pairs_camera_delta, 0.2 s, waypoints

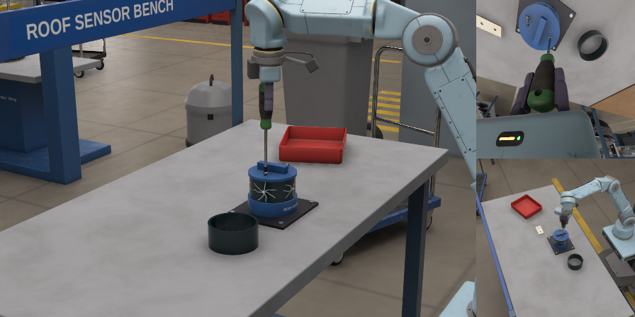R 63 -115 1679, 0 94 33, 14 33 -93, 31. Camera 681, -1 -95 -31

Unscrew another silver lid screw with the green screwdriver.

position x=+3 y=+1 z=+1 rotation rx=-0.9 ry=-6.6 rz=-3.4 grip=-31
